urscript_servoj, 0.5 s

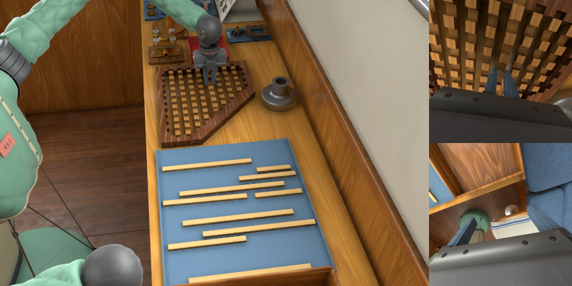R joints 7 105 7 111 109 -97 22, 567 -609 1074, 0 0 -100, 0 -100 0, 110. L joints 119 61 -122 110 101 -78 140, 721 383 886, 0 -2 -100, 99 11 0, 15. Torso joints 510. Base. Camera 706 -942 1871, 2 71 -70, 100 -2 0
servoj([0.1174, 1.8396, 0.1275, 1.9357, 1.9099, -1.6939, 0.3876]) # right
rq_move(0) # right
servoj([2.0748, 1.0678, -2.1308, 1.9140, 1.7647, -1.3697, 2.4433]) # left
rq_move(221) # left
set_torso([0.510])
set_base([0.000, 0.000, 0.0000])

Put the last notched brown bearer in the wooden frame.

servoj([0.1160, 1.8405, 0.1282, 1.9355, 1.9103, -1.6933, 0.3876]) # right
servoj([2.0620, 1.0652, -2.1360, 1.9147, 1.7461, -1.3657, 2.4494]) # left
rq_move(255) # left
